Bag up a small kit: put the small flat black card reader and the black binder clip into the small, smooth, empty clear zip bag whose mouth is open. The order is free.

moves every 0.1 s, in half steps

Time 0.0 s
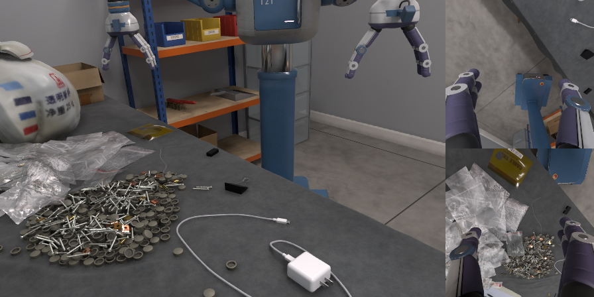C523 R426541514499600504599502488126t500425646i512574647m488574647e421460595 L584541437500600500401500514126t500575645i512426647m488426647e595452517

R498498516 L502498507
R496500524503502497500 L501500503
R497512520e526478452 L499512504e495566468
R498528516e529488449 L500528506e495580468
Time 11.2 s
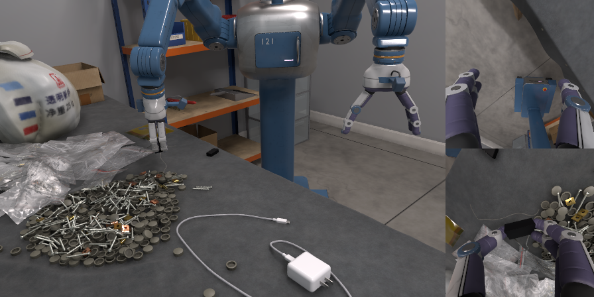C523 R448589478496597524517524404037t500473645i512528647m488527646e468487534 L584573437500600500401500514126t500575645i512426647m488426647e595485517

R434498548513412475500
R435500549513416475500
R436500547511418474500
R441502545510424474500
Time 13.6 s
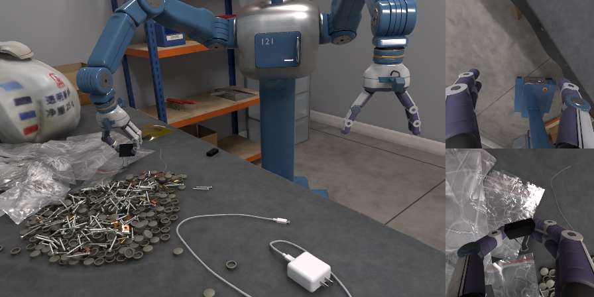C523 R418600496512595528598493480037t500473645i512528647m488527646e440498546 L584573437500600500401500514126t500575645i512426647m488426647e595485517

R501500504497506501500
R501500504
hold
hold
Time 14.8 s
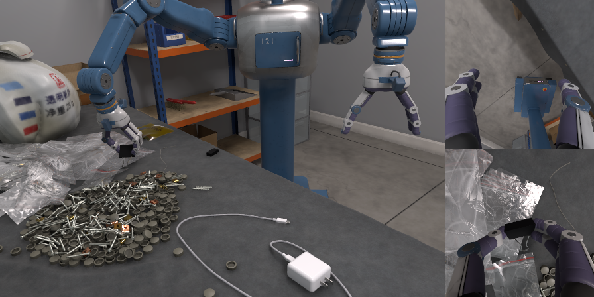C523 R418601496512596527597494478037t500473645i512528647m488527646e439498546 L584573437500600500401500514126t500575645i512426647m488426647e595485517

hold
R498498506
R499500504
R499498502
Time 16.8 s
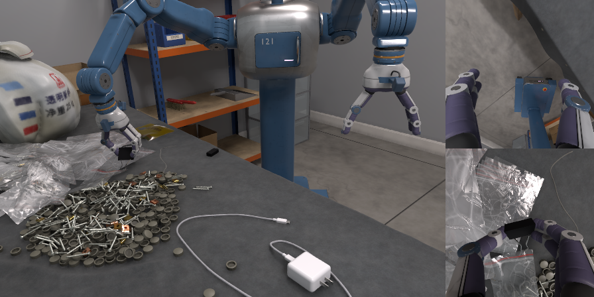C523 R418602493512597521597492478037t500473645i512528647m488527646e439498547 L584573437500600500401500514126t500575645i512426647m488426647e595485517

hold
R500494511502500501500
R499494515506500502500
R500492513513500500500
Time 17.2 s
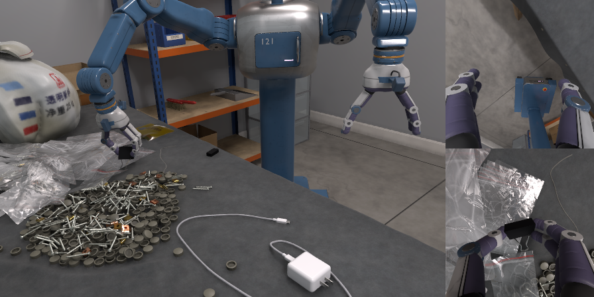C523 R418601494512596524597493478037t500473645i512528647m488527646e439498546 L584573437500600500401500514126t500575645i512426647m488426647e595485517

R499490508520500499500
R501488503523500500500
R502490501523502500500
R503492503517502500500
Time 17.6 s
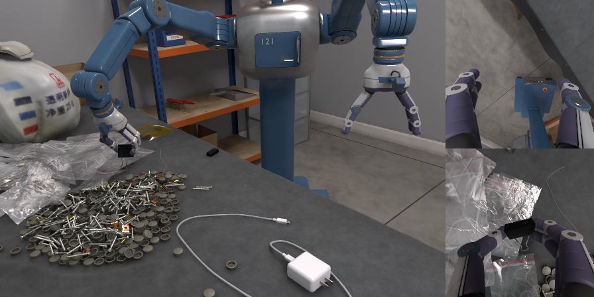C523 R418599494513591539597496477037t500473645i512528647m488527646e444505539 L584573437500600500401500514126t500575645i512426647m488426647e595485517

R502494505511500500500
hold
hold
hold
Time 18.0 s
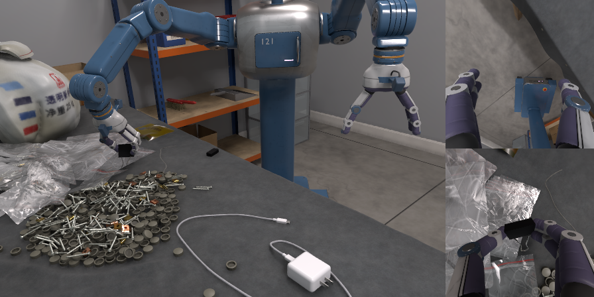C523 R418599493513590542597496478037t500473645i512528647m488527646e445508536 L584573437500600500401500514126t500575645i512426647m488426647e595485517

R500496506500506494500
R501496503500510487500
R502498505498510487500
R502500507495508490500
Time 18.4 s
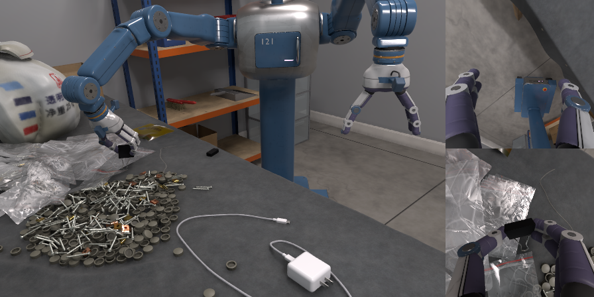C523 R418599492523589540595488472037t500473645i512528647m488527646e444513536 L584573437500600500401500514126t500575645i512426647m488426647e595485517

R500500511489506494500
R501502515483502500500
R500504517476502502500
R500506517476502502500
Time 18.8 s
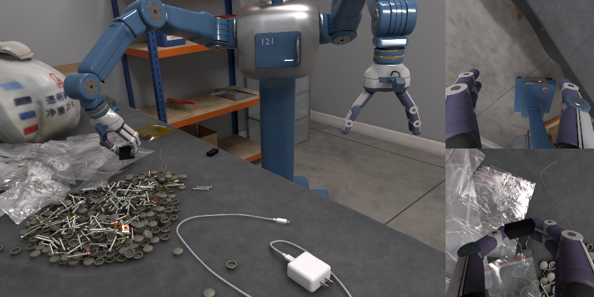C523 R419601493524593528595483473037t500473645i512528647m488527646e441507541 L584573437500600500401500514126t500575645i512426647m488426647e595485517

R499502515484500503500
hold
hold
R502498507
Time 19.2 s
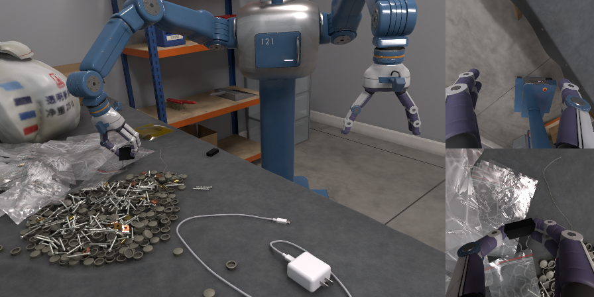C523 R418601493524594523595483474037t500473645i512528647m488527646e438503545 L584573437500600500401500514126t500575645i512426647m488426647e595485517

hold
hold
hold
R502496507500502500500
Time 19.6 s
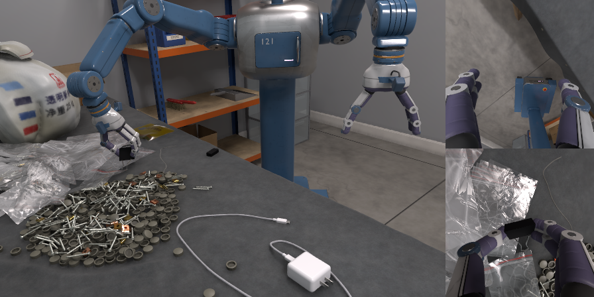C523 R418602493524594523595483474037t500473645i512528647m488527646e438503545 L584573437500600500401500514126t500575645i512426647m488426647e595485517

hold
R499496508
hold
hold
